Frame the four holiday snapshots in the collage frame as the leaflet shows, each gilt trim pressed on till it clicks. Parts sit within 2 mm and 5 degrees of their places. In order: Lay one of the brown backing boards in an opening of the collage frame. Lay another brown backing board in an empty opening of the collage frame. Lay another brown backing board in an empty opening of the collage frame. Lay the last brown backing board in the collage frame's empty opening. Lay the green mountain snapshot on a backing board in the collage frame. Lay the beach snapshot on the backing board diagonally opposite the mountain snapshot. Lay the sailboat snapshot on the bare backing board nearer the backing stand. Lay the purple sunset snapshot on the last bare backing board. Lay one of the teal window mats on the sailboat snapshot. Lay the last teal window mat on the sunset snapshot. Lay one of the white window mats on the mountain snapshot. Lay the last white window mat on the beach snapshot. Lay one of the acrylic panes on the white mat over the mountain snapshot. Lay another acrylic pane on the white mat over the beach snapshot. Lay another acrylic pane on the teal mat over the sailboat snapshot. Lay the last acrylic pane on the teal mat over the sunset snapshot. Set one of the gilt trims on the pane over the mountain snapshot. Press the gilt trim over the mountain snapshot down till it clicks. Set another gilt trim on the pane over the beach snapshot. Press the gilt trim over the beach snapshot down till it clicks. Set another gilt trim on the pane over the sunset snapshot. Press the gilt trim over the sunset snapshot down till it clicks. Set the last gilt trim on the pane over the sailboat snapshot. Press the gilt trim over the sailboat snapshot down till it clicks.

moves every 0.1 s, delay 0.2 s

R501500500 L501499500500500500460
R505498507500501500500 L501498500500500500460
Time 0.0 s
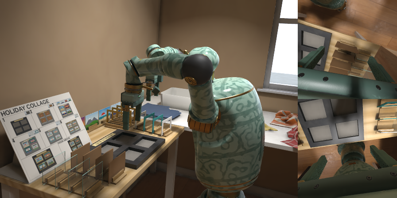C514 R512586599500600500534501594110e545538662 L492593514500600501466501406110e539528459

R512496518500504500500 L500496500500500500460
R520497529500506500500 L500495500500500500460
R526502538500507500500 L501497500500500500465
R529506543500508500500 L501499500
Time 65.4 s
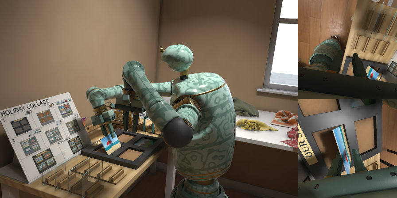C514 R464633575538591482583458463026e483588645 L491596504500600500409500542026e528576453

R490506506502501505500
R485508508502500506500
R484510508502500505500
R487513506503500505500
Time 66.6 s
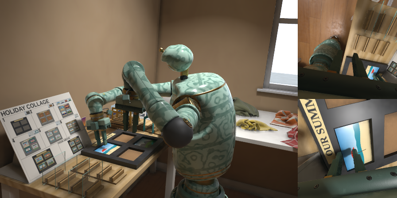C514 R452644581520597490589478460026e483589645 L491596504500600500409500542026e528576453

hold
hold
hold
R501499500
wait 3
R501492515500500501500
R502484531501500502500
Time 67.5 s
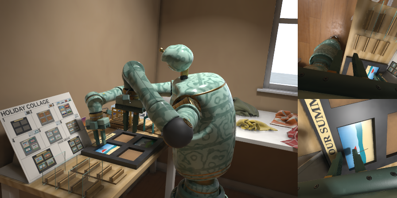C514 R451644581519598490589478459026e483589645 L491596504500600500409500542026e528576453

R502481546501500502500
R502483553501500502500e505492550
R502485557501500502500
R502485558502500502500
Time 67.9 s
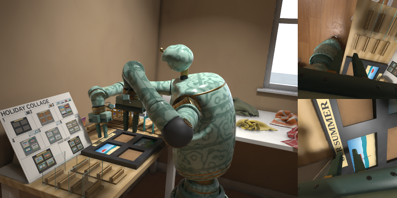C514 R452638595516598491589481459026e483585657 L491596504500600500409500542026e528576453

R502484557502500502500
R502484557
R502484558501500501500
R502484558502500502500
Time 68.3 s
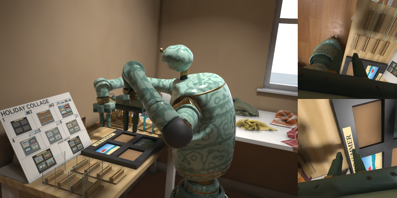C514 R453632619513599493590486459026e488582678 L491596504500600500409500542026e528576453

R503484557502500502500
R502484557502500502500
R502484558501500502500
R502484558501500502500
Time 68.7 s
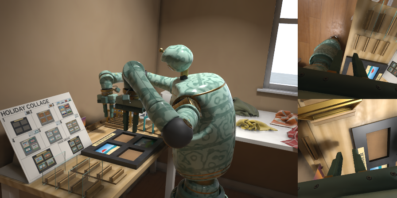C514 R453626642510599495590489458026e497576695 L491596504500600500409500542026e528576453

R502484558502500502500
R502485557502500502500
R502486557502500502500
R502489558502500502500
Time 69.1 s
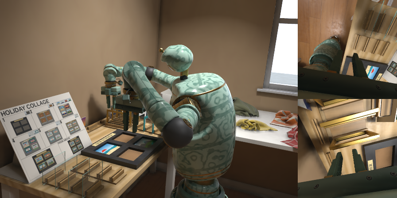C514 R454620666506600496590493458026e509571707 L491596504500600500409500542026e528576453

R502493559502500503500
R502498559502500503500
R502503559502500502500
R502507557502501502500
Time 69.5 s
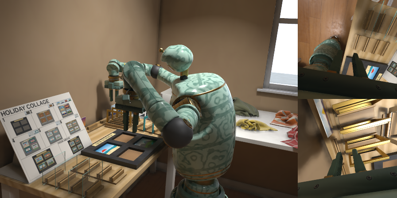C514 R455616690502600498591497458026e520569714 L491596504500600500409500542026e528576453

R501509549502501502500
R501508538501500502500
R501504522
hold
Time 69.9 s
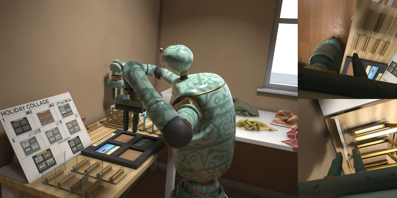C514 R456619712500600500590500457026e527571719 L491596504500600500409500542026e528576453

hold
hold
R500500500
R500501500
